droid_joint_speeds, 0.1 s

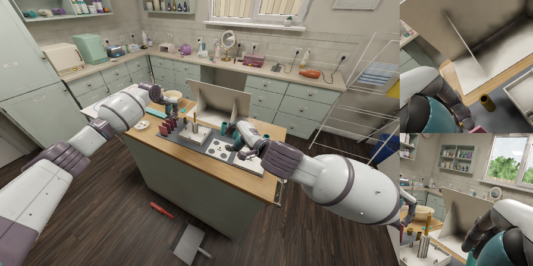R joints 42 59 -49 140 8 -61 84, 570 -124 202, 43 37 -83, 90 -7 43, 50, tips 22 23 153, 30 93 155, 6 94 154. L joints 69 31 -53 70 58 -61 0, 884 175 91, -1 1 -100, -88 47 1, 11, tips 21 -42 153, 30 -74 155, 6 -73 154. Torso joints 553. Base. Head 0 43. Camera 132 0 648, 73 0 -68, 0 -100 0

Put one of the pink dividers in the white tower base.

[0.00, 0.00, 0.00, 0.00, 0.00, 0.00, 0.00, 0.57, 0.000, 0.000, 0.000, 0.000, 0.000, 0.000, 0.000, 0.000, 0.000, 0.00, 0.00, 0.00, 0.00, 0.00, 0.00, 0.00, 0.92, -0.001, -0.015, 0.000, 0.000, 0.021, 0.000, 0.000, 0.000, 0.000, 0.000, 0.000, 0.000, 0.00, 0.00, 0.00]
